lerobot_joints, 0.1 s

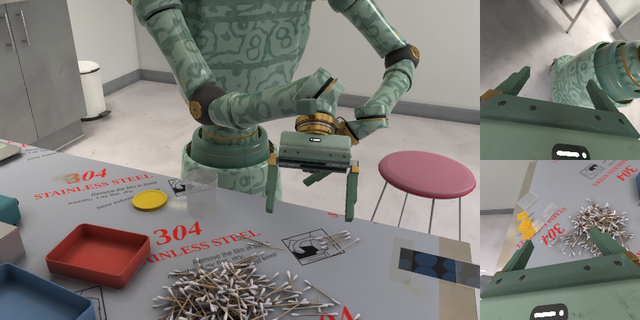R joints 49 -13 -22 79 109 100 20, 694 -133 767, 65 -42 -63, -53 -85 2, 110. L joints 38 45 -63 108 107 -68 139, 322 78 614, -32 -69 -65, -95 21 24, 110. Torso joints 174. Camera 1153 -435 1134, -82 33 -46, 38 93 0
{"right_j1.pos": 49.4, "right_j2.pos": -12.6, "right_j3.pos": -21.7, "right_j4.pos": 79.1, "right_j5.pos": 109.1, "right_j6.pos": 100.1, "right_j7.pos": 19.8, "right_grip.pos": 100, "left_j1.pos": 37.6, "left_j2.pos": 45.0, "left_j3.pos": -63.3, "left_j4.pos": 107.8, "left_j5.pos": 107.2, "left_j6.pos": -67.9, "left_j7.pos": 139.1, "left_grip.pos": 100, "t1.pos": 173.7}

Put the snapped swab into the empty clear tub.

{"right_j1.pos": 49.0, "right_j2.pos": -13.9, "right_j3.pos": -20.6, "right_j4.pos": 82.7, "right_j5.pos": 106.5, "right_j6.pos": 101.0, "right_j7.pos": 17.0, "right_grip.pos": 100, "left_j1.pos": 38.5, "left_j2.pos": 46.2, "left_j3.pos": -63.5, "left_j4.pos": 110.3, "left_j5.pos": 105.8, "left_j6.pos": -67.0, "left_j7.pos": 140.1, "left_grip.pos": 100, "t1.pos": 149.8}
